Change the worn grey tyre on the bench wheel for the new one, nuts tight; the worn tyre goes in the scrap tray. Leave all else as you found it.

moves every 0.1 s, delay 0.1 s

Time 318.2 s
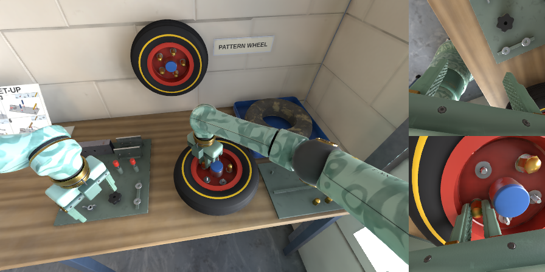C547 R504646348500600500560500420017e560579304 L436623305500600500552500585087e381539266 E491547

R500500497500518500500
hold
hold
R500499499500500500500
hold
hold
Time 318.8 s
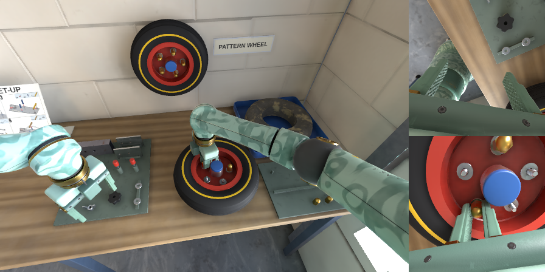C547 R504646348500600500537500407017e561579304 L436623304500600500552500586087e381539266 E491547

hold
R500499499500499500510
R500499499500500500507
R500499499500499500500
R500500499500486500500
R500500499500470500500
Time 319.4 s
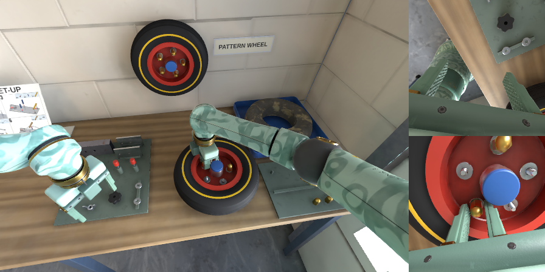C547 R504646348500600500546500411024e561579304 L436623305500600500552500585087e381539266 E491547

R500500499499456500500
R501500499499446500500
R502500500500442500500
R501500500500441500500
R500499500500441500500
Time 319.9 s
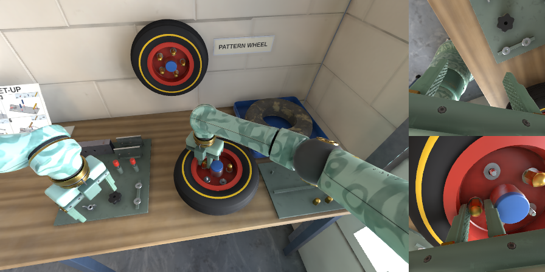C547 R504646348500600499599500489023e561579304 L436623305500600500552500585087e381539266 E491547

R502499501500441499500
R501500500500442500500
R500500499500441500500
R500499499500441500500
R500499500500441500500
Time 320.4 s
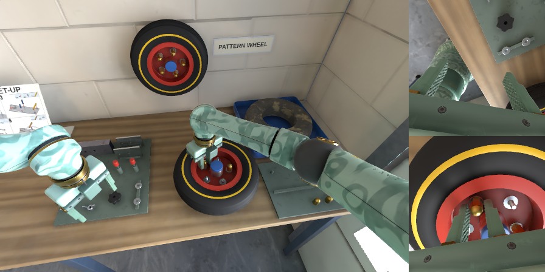C547 R504646348500600500553500585024e561579304 L436623305500600500552500585087e381539266 E491547

R500500500500441500500e500496502
R500500500500441500500
R501499500500442500500
R500499499500442500500
R500500499500441500500
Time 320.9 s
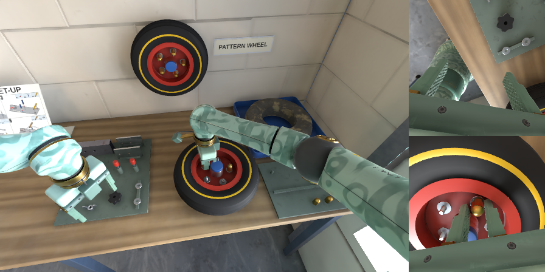C547 R504646348500600500457500590024e561578304 L436623305500600500552500586087e381539266 E491547

R501500501501442499500
R502500501501448499500
R501499500500456500500
R500499500500473500500
R501499500500490500489
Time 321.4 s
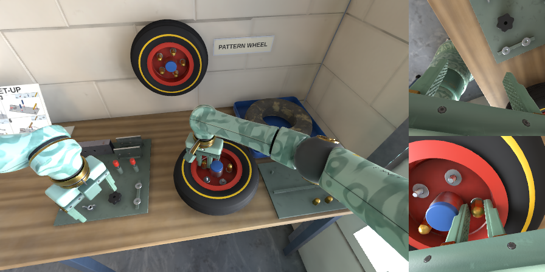C547 R504646348500600500402500517023e561578304 L436623305500600500552500585087e381539266 E491547

hold
R501500500500501500492
R501500500500508500492
R501500500500517500492
R502500500500534500500
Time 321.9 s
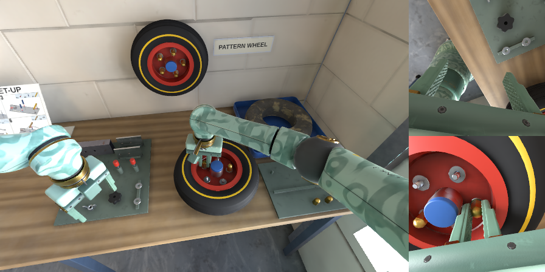C547 R504646348500600500403500525016e561578304 L436623305500600500552500585087e381539266 E491547

R502500500500550500500
R502500500500557500500
R502500500500559500500e501498502
R502500499500560500500
R502500499500560500500
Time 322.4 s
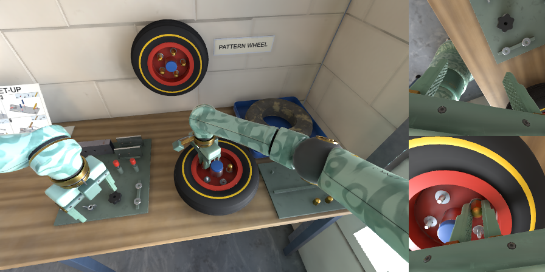C547 R504646348500600500472500596016e561577304 L436623304500600500552500585087e381539266 E491547

R503500499500560500500
R503500499500560500500
R503500498500559500500
R503500498500559500500
R502500498500560500500
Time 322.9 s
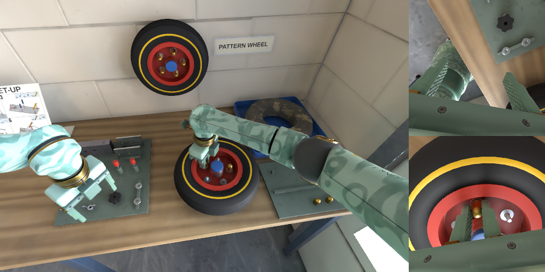C547 R504646348500600500574500567016e561578304 L436623304500600500552500585087e381539266 E491547

R502500497500560500500
R502500497500559500500
R502500497500559500500
R502500497500560500500e501499501
R501500497500559500500
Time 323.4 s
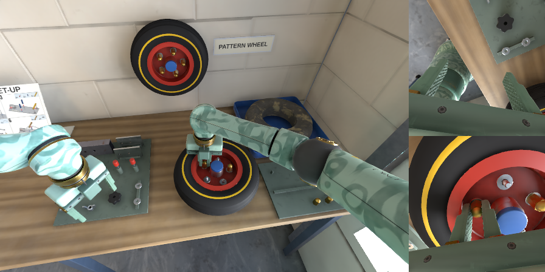C547 R504646348500600500596500473016e561579304 L436623304500600500552500585087e381539266 E491547

R501500497500547500500
R501500497500532500500
R500500497500524500500
R500500497500522500500
R500500497500519500500
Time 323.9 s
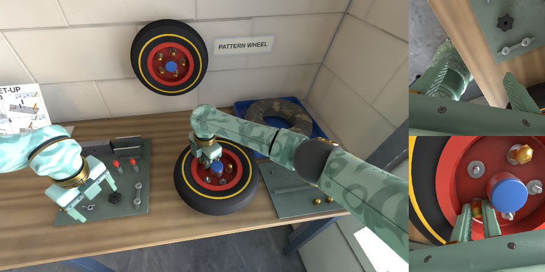C547 R504646348500600500556500417016e561579304 L436623304500600500552500585087e381539266 E491547

R500500498500516500500
R500500498500513500500
R500500498500510500500
R500500498500507500500
hold
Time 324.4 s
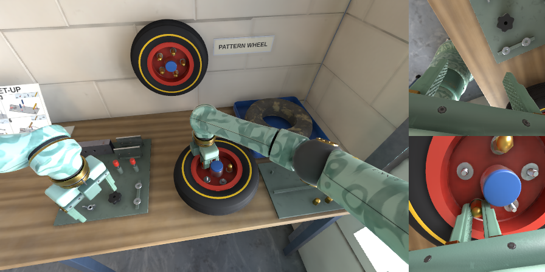C547 R504646348500600500536500407016e561579303 L436623304500600500552500585087e381539266 E491547

hold
R500500498500502500510
hold
hold
hold
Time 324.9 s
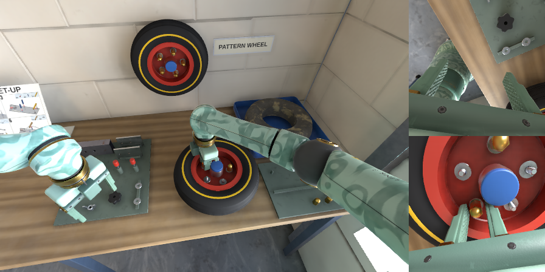C547 R504646348500600500534500406026e561579304 L436623305500600500552500585087e381539266 E491547

R500496500
R500486500
R503475499500495500500
R510467496500480500500
R524468493500468500500
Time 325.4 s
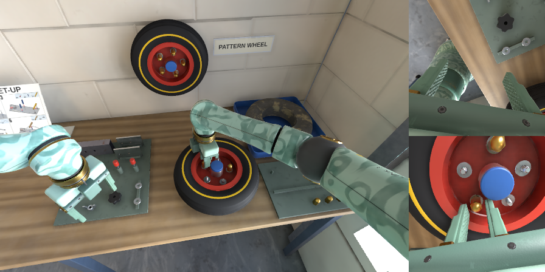C547 R505639347500600500541500409026e566576305 L436623305500600500552500585087e381539266 E491547

R546483487499465500500
R564497482499465500500
R573503479499464500500
R575504478499464499500
R574504478499464499500
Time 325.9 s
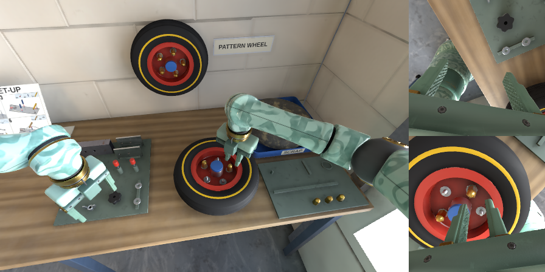C547 R535633339499600500588501453026e599575296 L435623305500600500552500585087e381539266 E491547

R574504478499464499500
R575504479499463499500
R575504479499463499500
R574503479499464499500
R570506480500464499500
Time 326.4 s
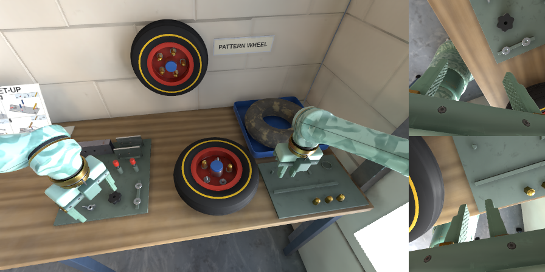C547 R575635327500600500598500521026e627565274 L435623305500600500552500585087e381539266 E491547

R561516482500464500500
R546526487499465499503
R525535493499470499500
R509538497500477499500
R501531499500484500500
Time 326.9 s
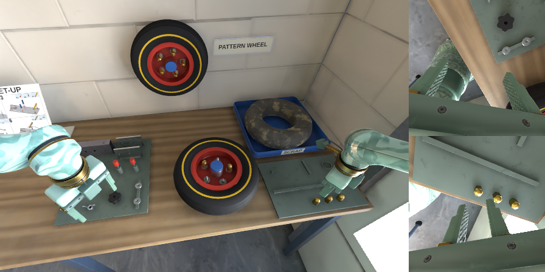C547 R600651320500600499565500576029e633563264 L435623305500600500552500586087e381539266 E491547

R500519500500490500500
R500508500
hold
hold
hold
hold
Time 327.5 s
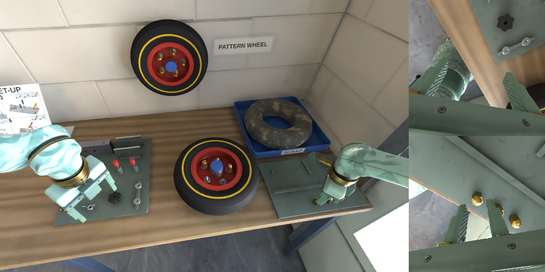C547 R600656320500600499558500581029e631566265 L436623305500600500552500585087e381539266 E491547

hold
R499500500
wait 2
R500508500500496500500
R500516500500492500500
R499518500500494500500
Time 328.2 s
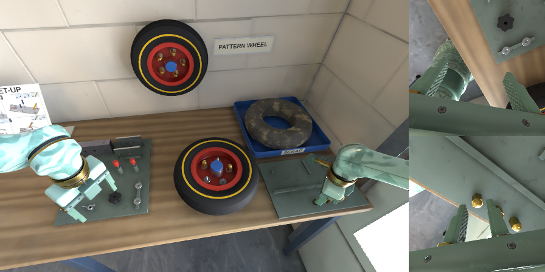C547 R600659321500600499553501585029e630568266 L436623305500600500552500585087e381539266 E491547

R500515500
R500508499
R500502499
hold
R500500500500500500483
